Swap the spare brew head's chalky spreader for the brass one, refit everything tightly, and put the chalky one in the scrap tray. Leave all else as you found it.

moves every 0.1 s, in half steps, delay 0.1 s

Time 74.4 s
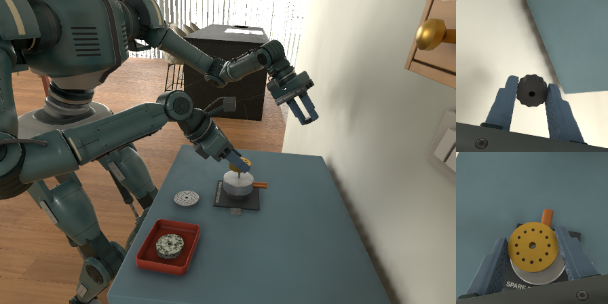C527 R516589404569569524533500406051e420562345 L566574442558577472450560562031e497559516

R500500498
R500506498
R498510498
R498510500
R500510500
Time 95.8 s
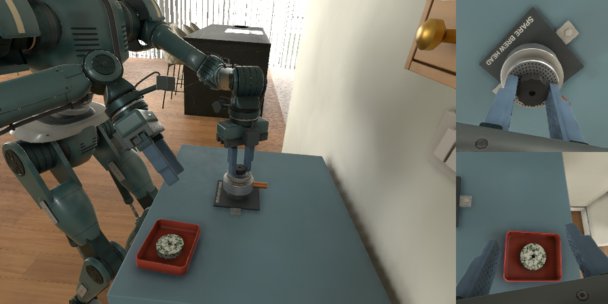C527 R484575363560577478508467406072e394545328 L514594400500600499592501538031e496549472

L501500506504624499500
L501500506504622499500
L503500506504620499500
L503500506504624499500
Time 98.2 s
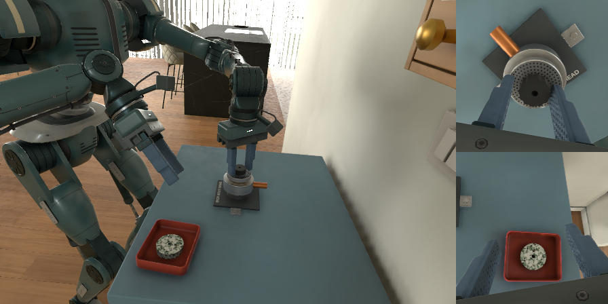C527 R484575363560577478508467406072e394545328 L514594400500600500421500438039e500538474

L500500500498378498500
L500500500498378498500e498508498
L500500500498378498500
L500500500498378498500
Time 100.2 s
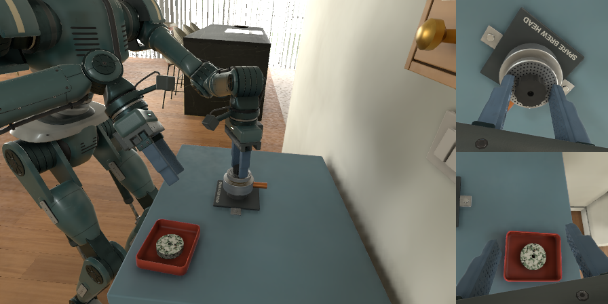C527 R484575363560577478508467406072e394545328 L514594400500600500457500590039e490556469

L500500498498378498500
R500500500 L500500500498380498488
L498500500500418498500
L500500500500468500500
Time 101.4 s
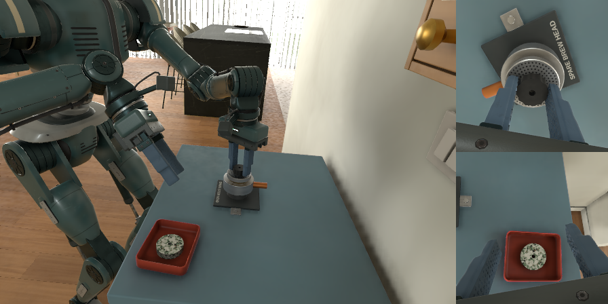C527 R484575363560577478508467406072e394545328 L515594400501600499434501575031e489557468

L498500502505624503500e522474511
L498500502505626503500
L498500502505624503500
L499500504506622501500
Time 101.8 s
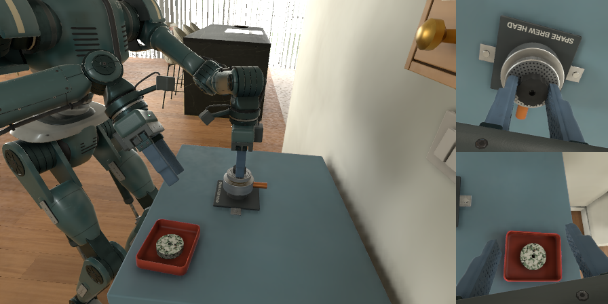C527 R484575363560577478508467406072e394545328 L515594400500600499517501598031e493553471

L499500504506622501500
L499500504506624501500
L499500504506624499500
L501500506504622499500e514478510
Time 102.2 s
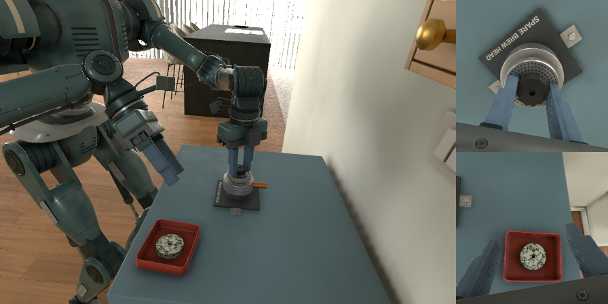C527 R484575363560577478508467406072e394545328 L514594399500600499588501548031e495549472

L501500506504624499500
L501500506504624499500
L503500506504624499500
L503500506504622499500
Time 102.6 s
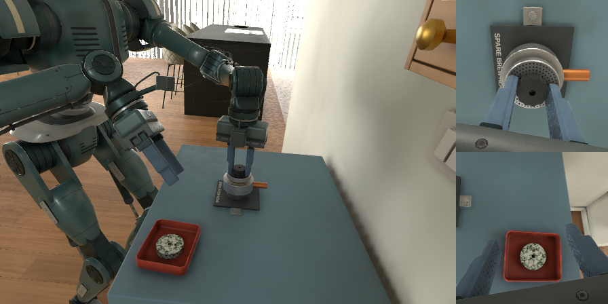C527 R484575363560577478508467406072e394545328 L514594399500600499592500461031e498545473

L503500506504622499500
L503500506504624499500
L505500505504622499500e508478501
L505500505506622499500
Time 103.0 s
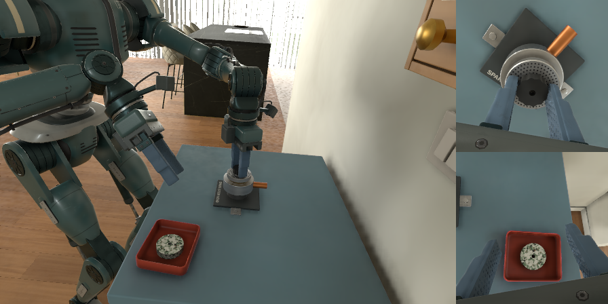C527 R484575363560577478508467406072e394545328 L514594400500600499526499404031e499543474

L505500505506624499500
L505500503504622499500
L505500503504622499500
L505500503504618499500
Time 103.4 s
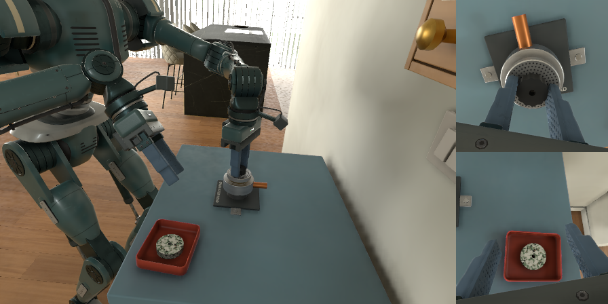C527 R484575363560577478508467406072e394545328 L514594400500600499441499419031e500539474

L505500503504582499500
L505500503504534497500
hold
L504500501502500498500
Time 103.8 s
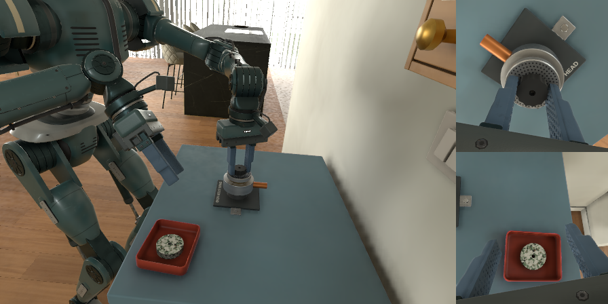C527 R484575363560577478508467406072e394545328 L514594400499600499406499466031e501538474

hold
L504500501502498498510
L504500501502498498508
hold
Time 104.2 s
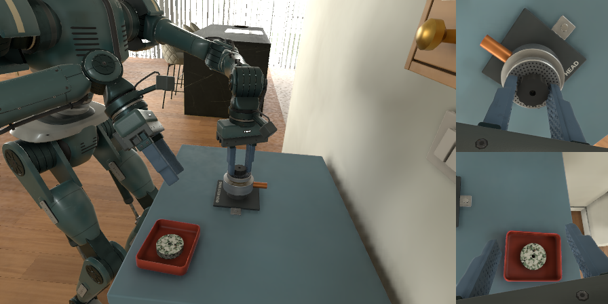C527 R484575363560577478508467406072e394545328 L514594400500600499406499466038e500538474

hold
L500500500500496500500
L500500500500460500500
L500500500500412498500e500500498
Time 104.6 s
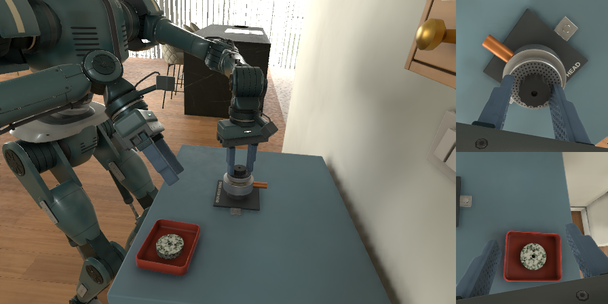C527 R484575363560577478508467406072e394545328 L514594400500600500408500462039e500538474

L498500500498386498500
L500500500498380498500
L500500500498378498500
L498500500498380498500
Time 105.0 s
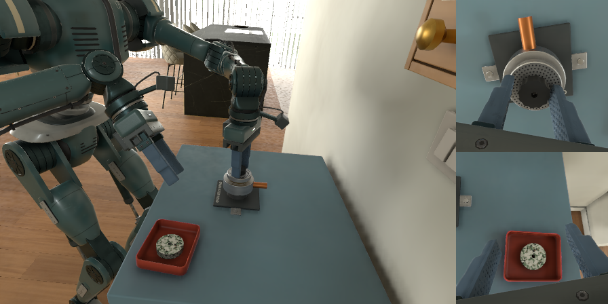C527 R484575363560577478508467406072e394545328 L514594400500600500465500406039e500539474

L498500500498378498500
L500500500498378500500
L500502500498378500500e495510497
L500500500498380498500
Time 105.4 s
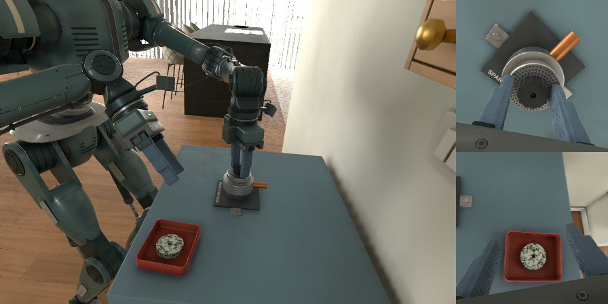C527 R484575363560577478508467406072e394545328 L514594400500600500552500415039e499543474

L500500500500378498500
L498500500500376498500
L500500500498378498500
L500500500498378498500
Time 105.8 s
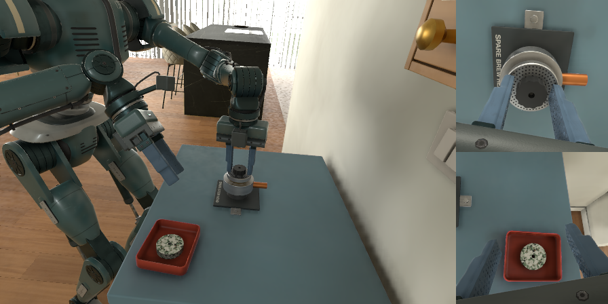C527 R484575363560577478508467406072e394545328 L514594400500600500599500488039e497546473

L500500498498380498500e491512495
L498502498498378498500
L500500500498378498500
L500500500498378498500
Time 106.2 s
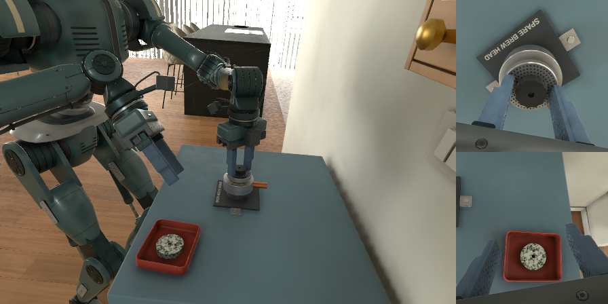C527 R484575363560577478508467406072e394545328 L514594400500600500571500570039e495549472

L500500500498378498500
L500500500498380498500
L500500500498378498500e488516492
L500502500498378498500
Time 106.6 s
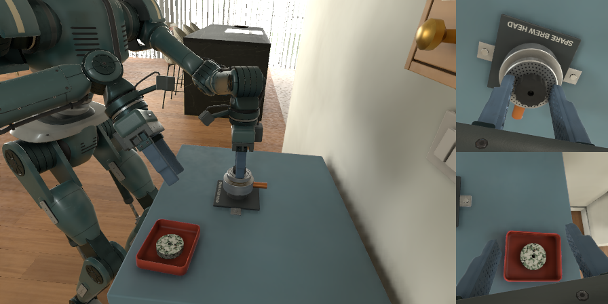C527 R484575363560577478508467406072e394545328 L514594400500600500490500599039e492554470

L500500500498378498500
L498498498498380498500
L498500500498380498500
L500500500498382498461e482514489
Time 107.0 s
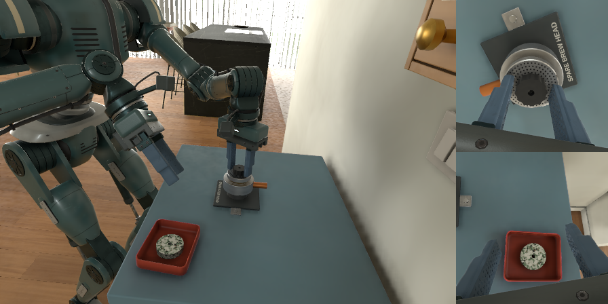C527 R484575363560577478508467406072e394545328 L514594400500600500415500553039e488557468

L500500500500420500500
L500500500500468500500
L498502500500494500500
L498502500500502500500
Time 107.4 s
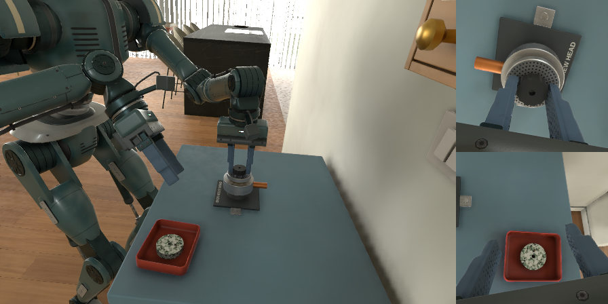C527 R484575363560577478508467406072e394545328 L514594400500600500400500509031e486559466

L498502500500538500500
L500502500500584502500
L498502500502610502500
L498502500502616502500
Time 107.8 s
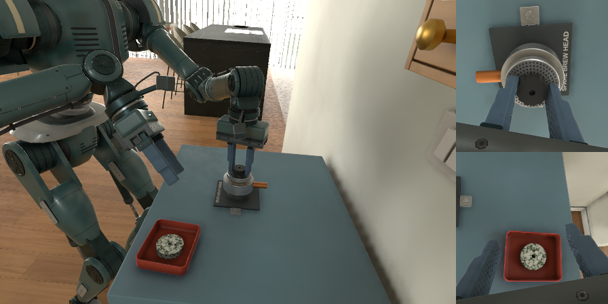C527 R484575363560577478508467406072e394545328 L514594400500600500411501546031e487558467

L498502500502614502500e522480512
L498502502504614501500
L498502502504614501500
L498502502506612501500
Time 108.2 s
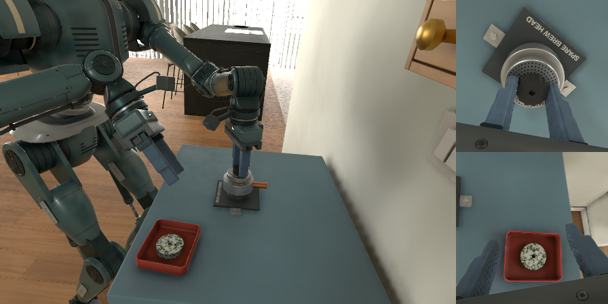C527 R484575363560577478508467406072e394545328 L515594400501600498476502597031e491555470

L498502502506614501500
L499502504506614501500
L499502504506614501500
L499502504508614501500e512474502
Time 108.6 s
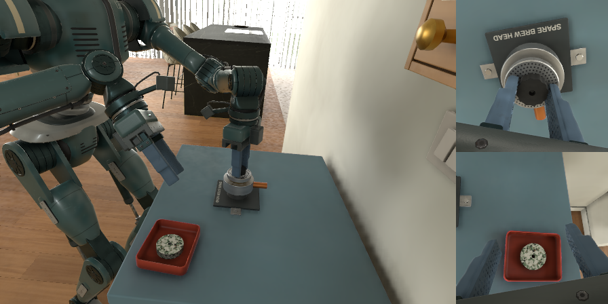C527 R484575363560577478508467406072e394545328 L514594400500600497556502583031e494552472

L499502504508614499500
L501502506508614499500
L501502506506612499500
L501502506506614497500
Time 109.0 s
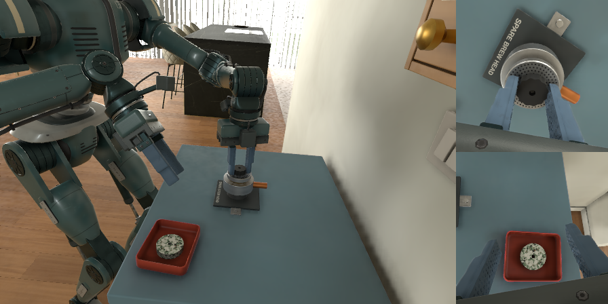C527 R484575363560577478508467406072e394545328 L514594399499600498599501513031e496548473

L501502506506612497500
L503502506506614497500
L503502506504614497500
L503502506504614497500e509482505
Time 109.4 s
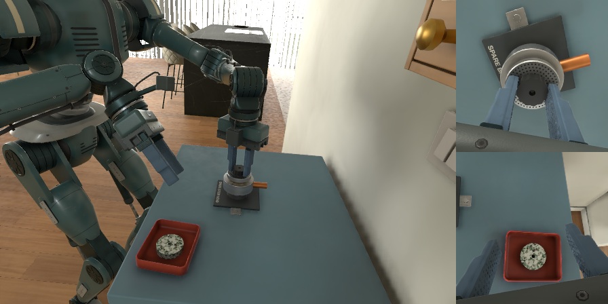C527 R484575363560577478508467406072e394545328 L514594399499600499577500436031e498545473

L503502506504614497500
L505502505504612499500
L505502505504592499500
L505502503504566499500
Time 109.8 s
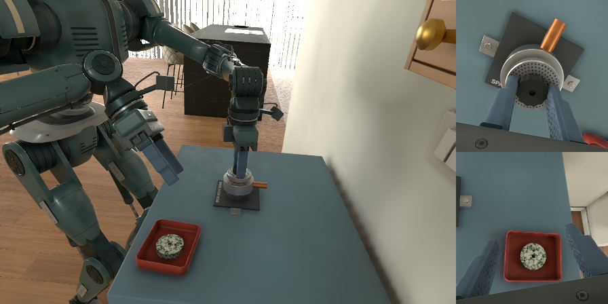C527 R484575363560577478508467406072e394545328 L514594400500600499506499400031e499542474

L501502504502544500500
L500500500500490500500
hold
hold
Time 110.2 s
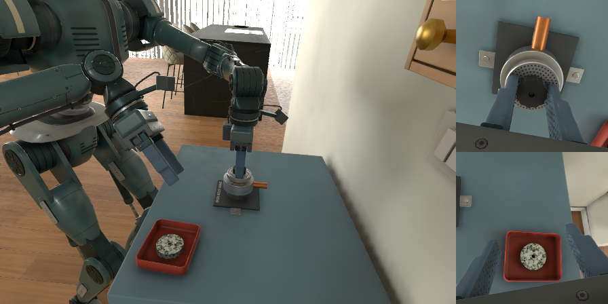C527 R484575363560577478508467406072e394545328 L514594400500600499492499400030e500541474

hold
hold
L500500500500494500516
hold
hold
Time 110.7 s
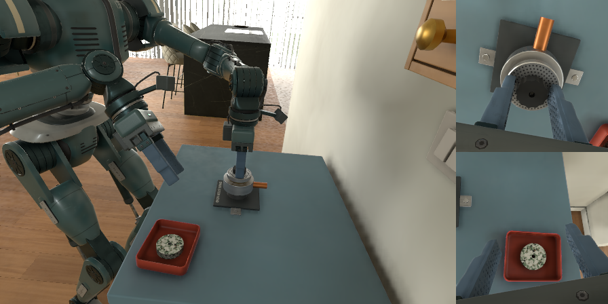C527 R484575363560577478508467406072e394545328 L514594400500600499494499400041e499541474

hold
L500496500
L500482500
L501466506498500498514
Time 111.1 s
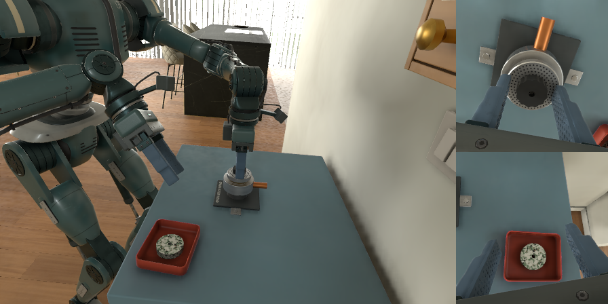C527 R484575363560577478508467406072e394545328 L514593400500600499495499400046e499541474

L505458528494500489500
L509458555488500478500
L513468579482500466500
L515478593479500461500
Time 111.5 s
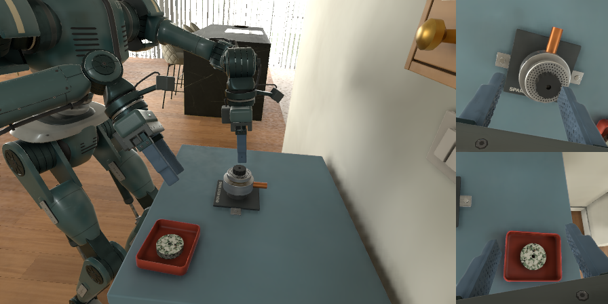C527 R484575363560577478508467406072e394545328 L516585408512599493494493400060e503539483

L514482599477502459500
L513482601477502459500
L512482595479502461500
L510482585482500464500
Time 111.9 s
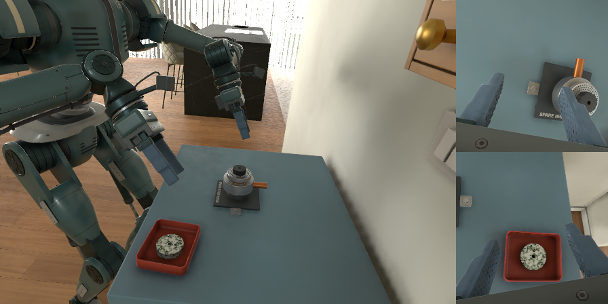C527 R484575363560577478508467406072e394545328 L519580429541588476490478403060e506541513

L506484562486500474500
L504490538491502483500
L503496518496500490500
hold
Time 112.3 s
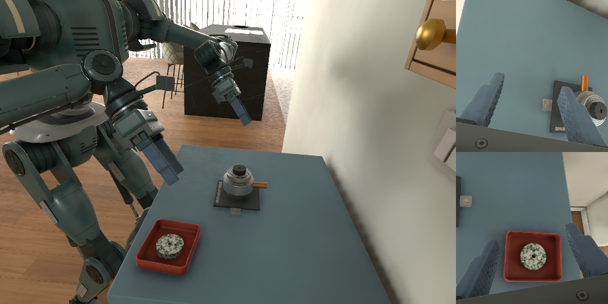C527 R484575363560577478508467406072e394545328 L521577441556577468485471405060e501541532

hold
hold
hold
hold
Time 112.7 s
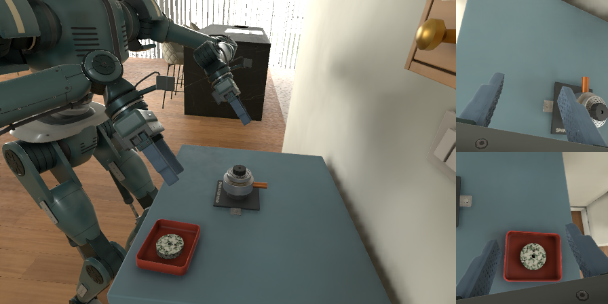C527 R484575363560577478508467406072e394545328 L521577441556576468485471405060e501541533

hold
hold
hold
hold
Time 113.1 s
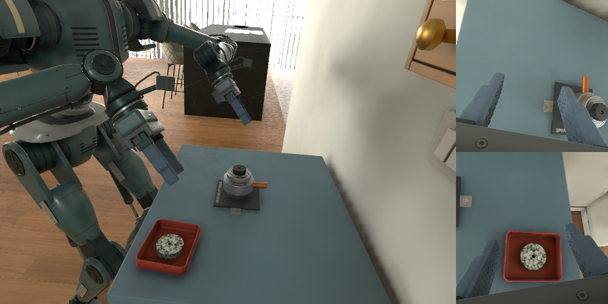C527 R484575363560577478508467406072e394545328 L521577441556576468485471405060e501541533

done
